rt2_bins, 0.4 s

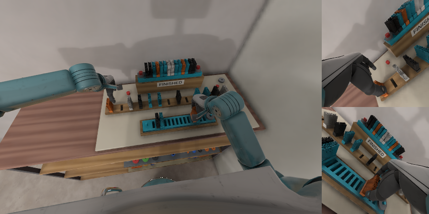R 414 -216 880, -1 0 -100, 100 0 -1, 29, tips 15 16 124, 15 75 125, 6 44 63. L 542 149 925, 0 0 -100, -100 0 0, 39, tips 15 -10 124, 15 -84 125, 6 -44 74. Base. Camera 133 -11 1369, 56 -9 -82, -15 -99 0

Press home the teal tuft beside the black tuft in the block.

0 128 128 123 128 128 128 219 128 128 128 128 128 128 128 128 128 130 133 123 128 128 128 150 128 128 128 128 128 128 128 128 128 128 128 128
